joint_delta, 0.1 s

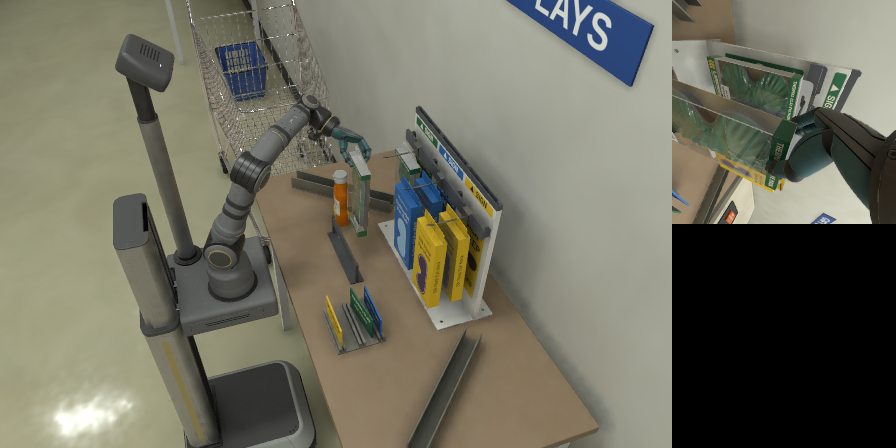R joints 21 20 71 87 -80 93 30, 483 89 346, 3 -80 -60, 100 3 0, 26, tips 12 20 104, 20 58 105, 5 58 106. Torso joints 577. Base. Camera 75 -1191 1344, 19 71 -68, 96 -28 -3

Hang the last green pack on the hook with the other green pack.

R436559459455452514501485t500510498i500495499m500496498 B500500500
